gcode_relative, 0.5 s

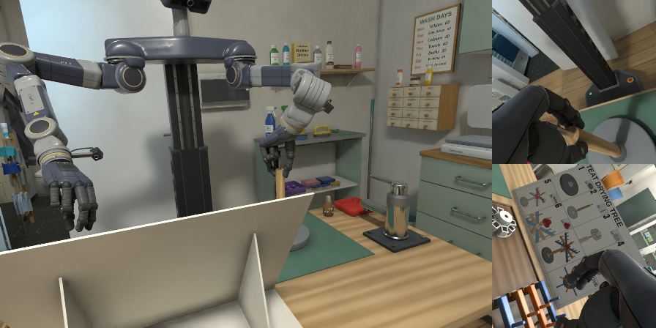R 545 -334 165, 34 -9 -94, 78 59 22, 46, tips 15 17 124, 24 77 125, 6 77 125, -10 40 66, -21 39 60. L 505 158 199, 0 0 -100, 94 34 0, 16, tips 15 -31 124, 24 -60 125, 7 -63 126, -10 -43 56, -22 -42 51. Base. Camera 1178 -179 402, -92 32 -23, 34 94 -5

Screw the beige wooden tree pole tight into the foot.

T1 G91 G1 X0.0 Y0.0 Z0.0 A0.0 B0.0 C0.0 S45.8
T2 G91 G1 X0.8 Y0.3 Z0.0 A-0.1 B-0.1 C-4.9 S1.1
